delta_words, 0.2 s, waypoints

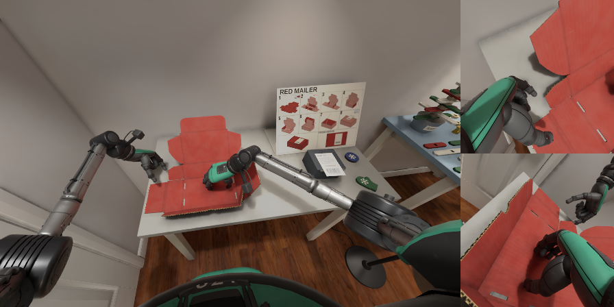R -41 589 342, -2 100 10, -100 -1 -6, 52, tips 15 13 125, 21 79 125, 4 81 125, -12 81 122, -28 83 109. L -284 560 389, 43 80 -41, -7 -43 -90, 51, tips 15 -2 124, 15 -92 125, 6 -43 74, -10 -40 66, -22 -39 60. Base. Head -8 46. Camera 607, 0 75 66, 100 -1 0

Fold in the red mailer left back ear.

R right 1 down 14 tipaway 0 open 1t499500500i500501500m500500500r500500500 L right 11 down 3 tipaway 0 close 1t500500501i500500500m500500500r500500500l500500500 B500500500
